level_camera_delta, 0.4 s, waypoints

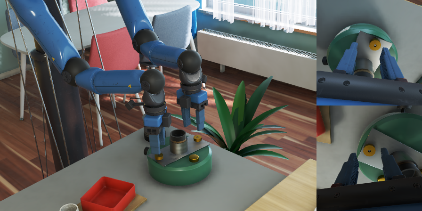R -53 788 1290, 1 100 0, 28 0 96, 46. L 67 780 1402, 2 100 -5, 76 -5 -65, 46. Base. Camera 912, -3 45 89, 100 7 0

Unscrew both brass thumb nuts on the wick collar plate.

R500500500500500500500 L510508487505538501500 B500500500
